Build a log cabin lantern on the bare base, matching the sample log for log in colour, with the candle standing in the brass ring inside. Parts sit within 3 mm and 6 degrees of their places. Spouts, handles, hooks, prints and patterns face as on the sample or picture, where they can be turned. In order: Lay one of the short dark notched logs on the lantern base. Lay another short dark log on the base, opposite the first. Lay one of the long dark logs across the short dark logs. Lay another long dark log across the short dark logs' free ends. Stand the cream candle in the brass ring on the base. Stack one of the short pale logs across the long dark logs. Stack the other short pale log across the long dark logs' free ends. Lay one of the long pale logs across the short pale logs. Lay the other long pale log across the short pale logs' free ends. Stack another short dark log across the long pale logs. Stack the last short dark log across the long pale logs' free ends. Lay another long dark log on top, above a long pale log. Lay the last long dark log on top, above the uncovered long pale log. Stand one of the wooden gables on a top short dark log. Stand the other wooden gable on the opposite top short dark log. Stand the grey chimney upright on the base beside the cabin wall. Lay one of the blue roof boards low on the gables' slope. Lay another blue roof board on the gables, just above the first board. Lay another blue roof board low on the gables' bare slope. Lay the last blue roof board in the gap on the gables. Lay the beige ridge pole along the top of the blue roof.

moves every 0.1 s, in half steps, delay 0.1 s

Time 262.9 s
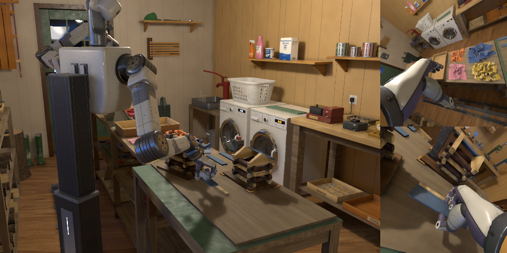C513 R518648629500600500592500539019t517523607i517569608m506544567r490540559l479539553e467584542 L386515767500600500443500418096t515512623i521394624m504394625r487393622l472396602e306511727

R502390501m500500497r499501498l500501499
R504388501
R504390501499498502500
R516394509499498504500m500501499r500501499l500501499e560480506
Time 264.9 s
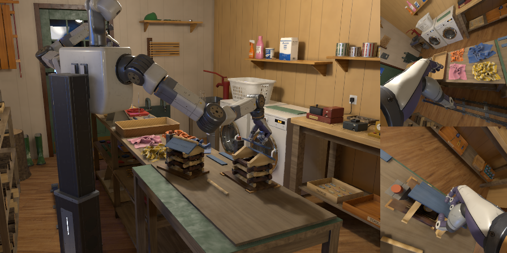C513 R581617658467593485584537540019t517523607i517569608m506545563r490542556l478541551e521569593 L387515767500600500443500418096t515512623i521394624m504394625r487393622l472396602e306511727

R498520499
hold
hold
R500502500
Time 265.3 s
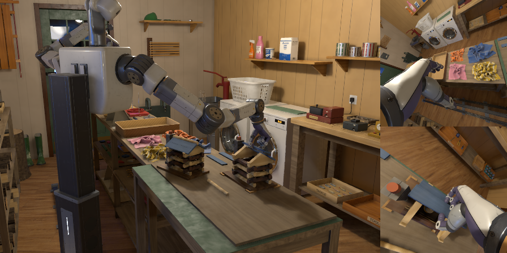C513 R581621658468593485584536540019t517523607i517569608m506545563r490542556l478541551e520571594 L386515767500600500443500418096t515512623i521394624m504394625r487393622l472396602e306511727

hold
hold
hold
R502500499497500510500
R503502497495500519500
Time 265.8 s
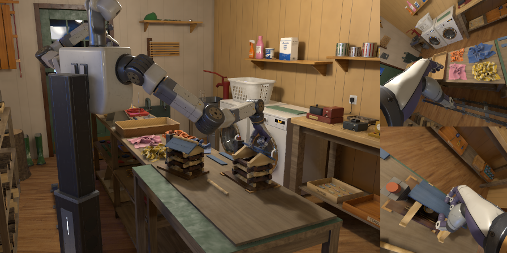C513 R581622658468593485584536540019t517523607i517569608m506545563r490542556l478541551e520571594 L386515767500600500443500418096t515512623i521394624m504394625r487393622l472396602e306511727

hold
R500502500498500506500
R500506500
R500510500
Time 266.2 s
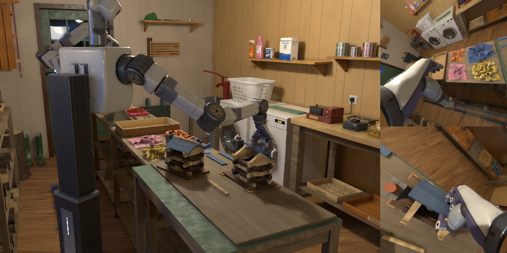C513 R581622658460590483581544539019t517523607i517569608m506545563r490542556l478541551e522569598 L386515767500600500443500418096t515512623i521394624m504394625r487393622l472396602e306511727

R500510500
hold
R500502500
R500502500
